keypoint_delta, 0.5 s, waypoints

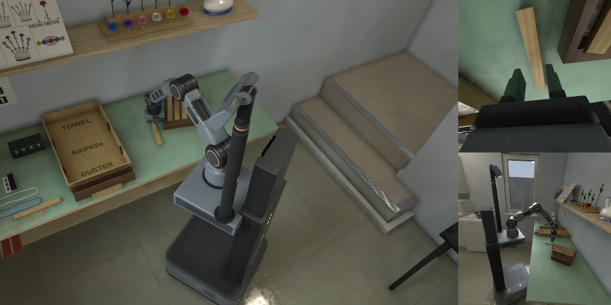R -241 1467 1369, -1 100 0, 94 1 34, 38. Base. Camera 1534, 8 77 63, 99 -11 0

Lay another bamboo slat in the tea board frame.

R502546499500499501500499501 B500500500
